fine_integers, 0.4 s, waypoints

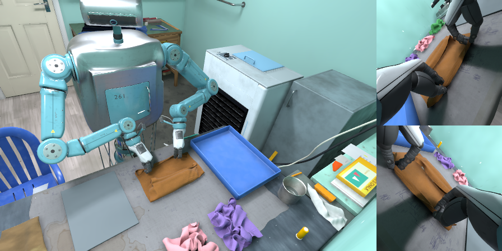R 344 -18 16, 5 1 -100, 98 20 5, 0, tips 16 42 121, 20 57 124, 5 55 123. L 339 145 17, 4 -1 -100, -93 37 -4, 0, tips 16 -39 125, 23 -52 126, 4 -50 125. Base. Camera 945 -253 814, -62 46 -64, 53 84 9
34380,-1841,1605,19646,24144,571,0,1618,4213,12116,1981,5725,12441,481,5526,12305,33882,14467,1697,-17455,25830,-518,0,1634,-3893,12536,2297,-5242,12627,443,-5041,12506,0,0,0

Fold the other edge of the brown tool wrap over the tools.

34548,-1715,2801,19749,24272,223,0,1825,5818,11401,1968,4233,11830,494,5097,12104,34096,14404,2807,-17930,25683,-256,0,1841,-6892,11165,1896,-3101,11637,507,-4188,12056,-17,-4,0
